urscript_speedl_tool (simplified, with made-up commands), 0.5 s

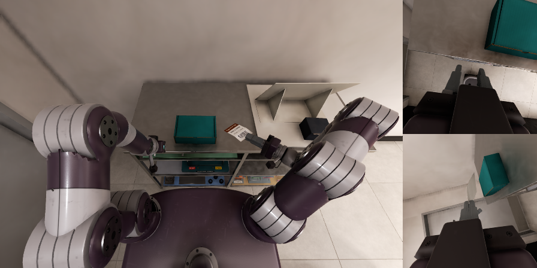R 211 595 370, -79 12 61, 7 99 -10, 0. L -201 660 353, 0 89 45, 100 0 0, 39. Base. Head 0 57. Camera 787, 0 84 54, 100 0 0

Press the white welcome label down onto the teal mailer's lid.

right: speedl(in_tool([-0.173, -0.005, 0.151, 0.03, -0.36, -0.08]), a=5)
right: rq_move(255)
left: speedl(in_tool([0.000, 0.000, 0.000, 0.00, 0.00, 0.00]), a=5)
left: rq_move(149)
set_base([0.000, 0.000, 0.000])
set_head([0.00, 0.00])
